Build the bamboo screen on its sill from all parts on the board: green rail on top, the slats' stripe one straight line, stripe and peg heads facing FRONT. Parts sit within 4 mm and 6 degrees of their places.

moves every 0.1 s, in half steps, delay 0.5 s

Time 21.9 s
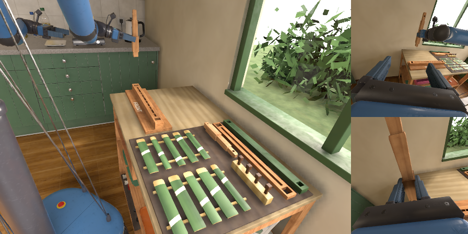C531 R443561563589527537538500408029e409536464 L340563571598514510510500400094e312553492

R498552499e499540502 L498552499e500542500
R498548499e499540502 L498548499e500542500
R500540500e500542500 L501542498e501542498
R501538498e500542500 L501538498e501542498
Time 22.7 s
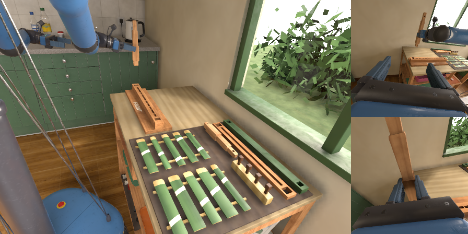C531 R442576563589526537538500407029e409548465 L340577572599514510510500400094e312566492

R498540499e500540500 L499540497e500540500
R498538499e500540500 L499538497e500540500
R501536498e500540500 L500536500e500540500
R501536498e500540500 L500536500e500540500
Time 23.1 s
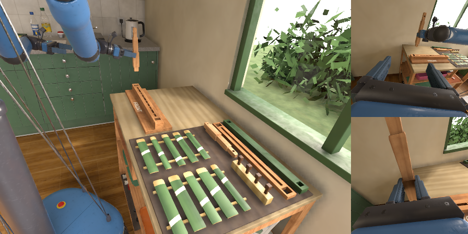C531 R443585563589526537538500407029e409557465 L340587571598514510510500400094e312575492

R500538500e500540500 L500538500e500540500
R500538500e500542500 L501538498e500542500
R500532500e501544498 L500532500e501542498
R501520498e501536498 L500522500e500534500
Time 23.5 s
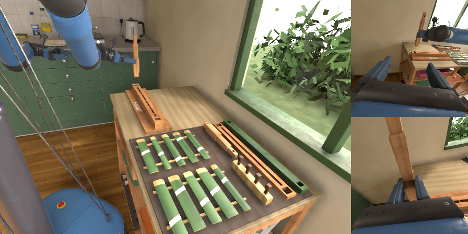C531 R442594563589526537538500408029e409566465 L340596571599514509510500400094e312584492

R499508497e501518498 Le500516500
hold
hold
R500498500
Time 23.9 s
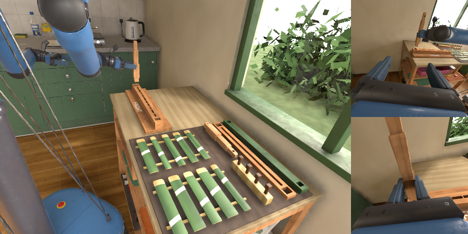C531 R442603563589526537538500408029e409575465 L340604571598514510510500400094e312593492

hold
R500500500
R500504500
R498508499
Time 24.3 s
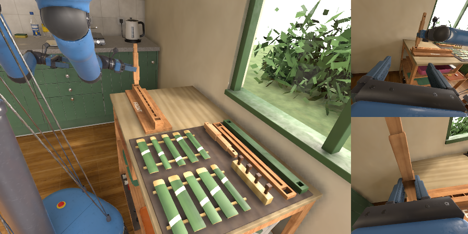C531 R442606563589526537538500407029e409580464 L340607572598514510510500400094e312598492

R498514499
R498518499
R498520499
R498522499
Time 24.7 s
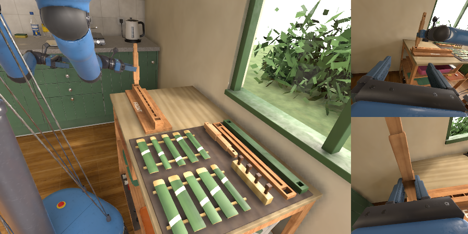C531 R442606563589526537538500407029e409580465 L340607572598514510510500400094e312598492

R501524498
R503524499
R500520500
R500514500
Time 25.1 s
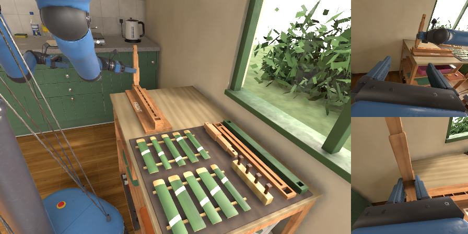C531 R442609563589526537538500407029e409579465 L340607572598514510510500400094e312598492

R500508500
hold
hold
R501500498499500502513
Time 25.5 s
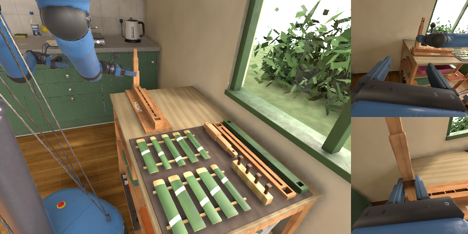C531 R442614563589526537538500407029e408577467 L340607572598514510510500400094e312598492

hold
hold
hold
hold
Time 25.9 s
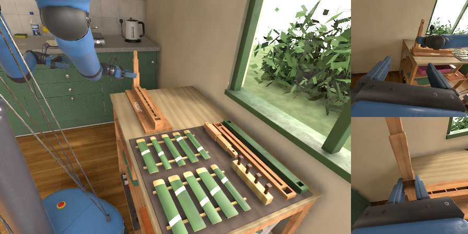C531 R442616563589526537538500407029e408576468 L340607572599514510510500400094e312598492

hold
hold
hold
hold
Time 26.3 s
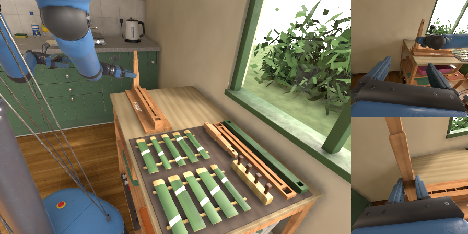C531 R442616563589526537538500407037e408577468 L340607572598514510510500400094e312598492

hold
hold
hold
hold
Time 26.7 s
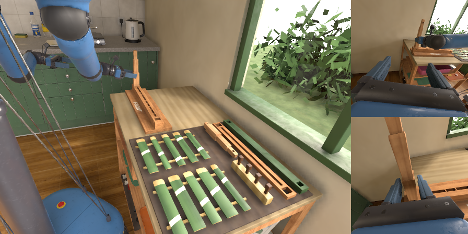C531 R442616563589527537538500407042e408577467 L340607572598514510510500400094e312598492

hold
hold
R493498497
R485496493
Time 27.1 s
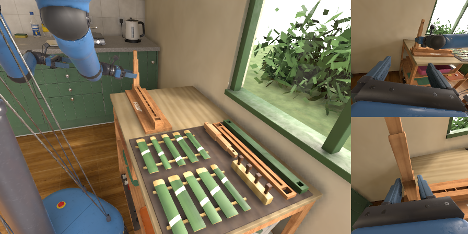C531 R442616563589527537538500407042e408577468 L340607572598514510510500400094e312598492

R476494485502502501500
R471492471503504503500
R474494455505510509500
R488498440505516513500
R507504426507520519500
R523510416507524523500 L501500498
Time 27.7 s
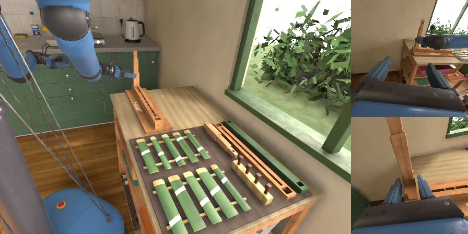C531 R441616562589527537538500408042e408577467 L340607572598514510510500400094e312598492

R541512415509524524500
R554512419509526524500
R563510423507526523500
R570510429507526523500
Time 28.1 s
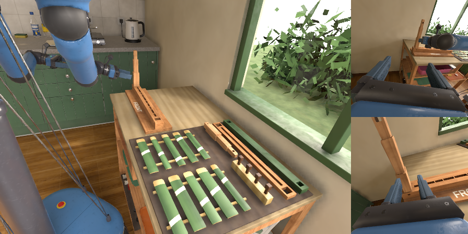C531 R436615553590531531531505405042e407585459 L340607572599514510510500400094e312598492

R575510431508526521500
R579508433507526519500
R582508436507526519500
R582508441509526519500
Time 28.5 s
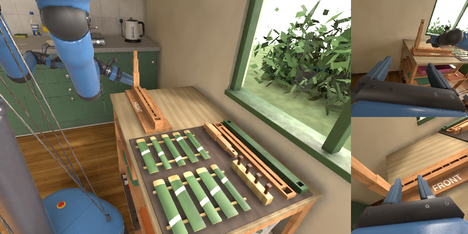C531 R444617535587546518512516402042e413595447 L340607571599514510510500400094e312598492

R580508440507524519500
R579506442507522519497
R581506442507522519500
R581506442509524519500
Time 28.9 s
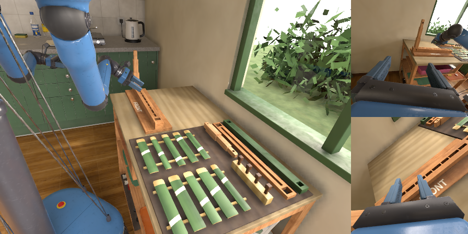C531 R460619519580560505490521403042e421601439 L340607571599514510510500400094e312598492

R581508442510522518500
R581506442508522517500
R579506442508520517500
R579506442510520518500
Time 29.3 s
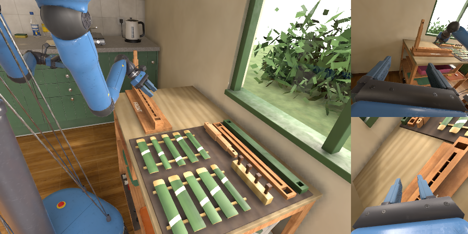C531 R478621506570571495469524408042e429604433 L340607571599514510510500400094e312598492

R579506442511520518500
R579506443511518518500
R577508443510518516500
R577508443510518516500
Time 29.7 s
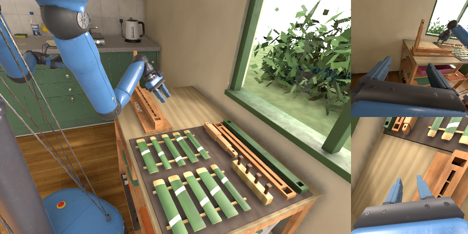C531 R496623493557581489450524417039e437604430 L340607571599514510510500400094e312598492

R578508441512518517500
R576508440511518518500
R576508440511518518500
R576510440511518518500
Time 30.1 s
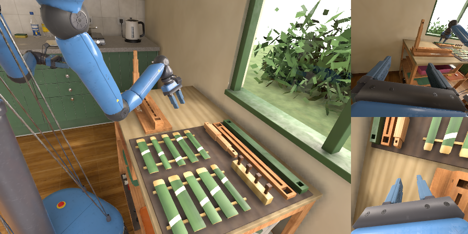C531 R514624480543589488435522427039e446604427 L340607571599514510510500400094e312598492

R573510441511518520500
R570510442510520522500
R562510447508520521500
R549508454509516519500
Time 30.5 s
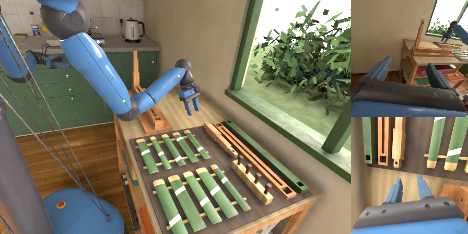C531 R531627467529595491423518439039e457601425 L340607571599514510510500400094e312598492

R533504467507512514500
R518502480503508508500
R508500493
hold
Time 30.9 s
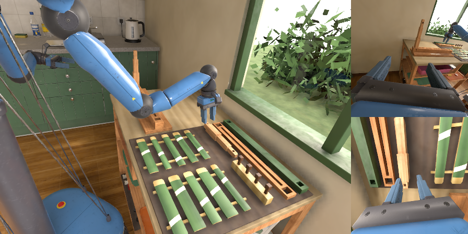C531 R548629454512599496412509453039e472594422 L340607571599514510510500400094e312598492

hold
hold
R500510500
R500522500
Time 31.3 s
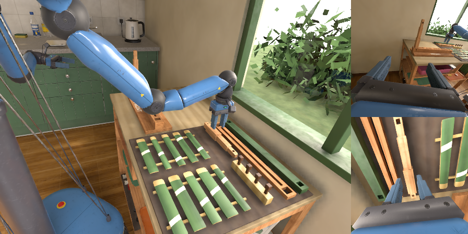C531 R556631446500600500408500462039e482588419 L340607571598514510510500400094e312598492

R497534501
R499542502
R500538500
R500530500
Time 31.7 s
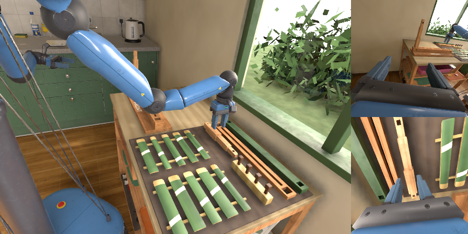C531 R556630446500600500408501462039e482588419 L340607571598514510510500400094e312598492

R500522500
R500512500
R498506499
hold
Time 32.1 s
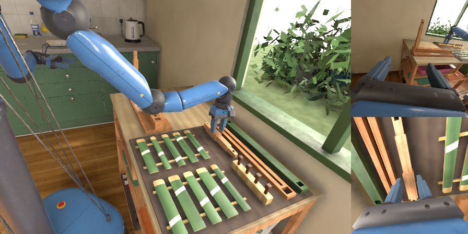C531 R556638446500600500408500462039e481589419 L340607571598514510510500400094e312598492

hold
R500498500500500500461
hold
hold
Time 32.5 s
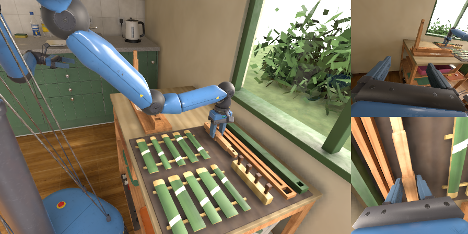C531 R556643446500600500408501462039e481589419 L340607571598514510510500400094e312598492

hold
hold
hold
hold
hold
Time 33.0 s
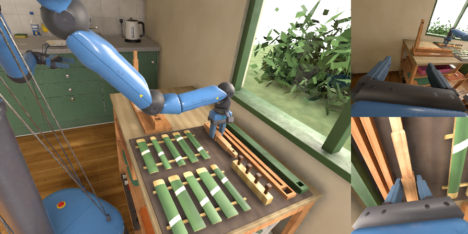C531 R556643446500600500408501462039e481589419 L340607571598514510510500400094e312598492

R500492500
R500482500
R500470500
R498458499499498497500
R493454501494494493500
R485456504492490488500
